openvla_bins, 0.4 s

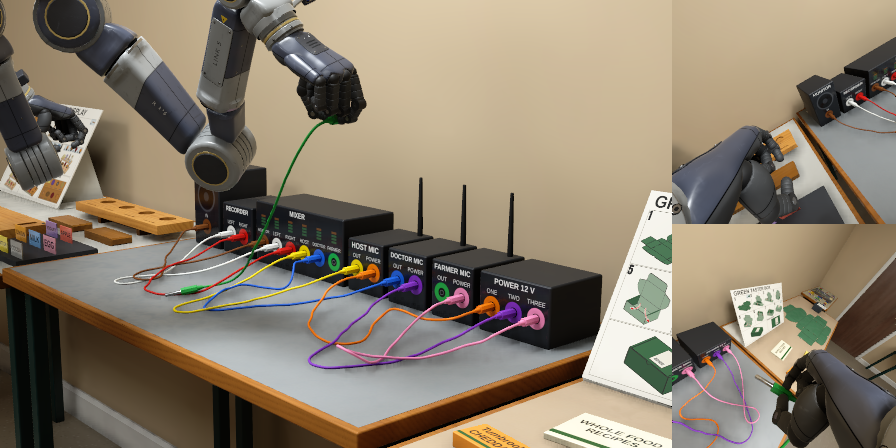R 0 -137 1446, 12 92 37, 82 12 -56, 0, tips 18 36 106, 18 57 108, 7 45 63, -10 42 56, -22 41 51. L -587 -157 2249, 24 96 13, -77 27 -57, 12, tips 17 -27 106, 17 -66 108, 6 -43 74, -10 -40 66, -22 -39 59. Base. Camera 504, 0 -98 -20

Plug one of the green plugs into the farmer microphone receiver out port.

160 113 72 128 124 126 0 128 128 128 128 128 128 128 128 128 128 128 128 128 128 128 128 128 128 128 128 128 34 128 128 128 128 128 128 128 128 128 128 128 128 128 128 128 128 128 128
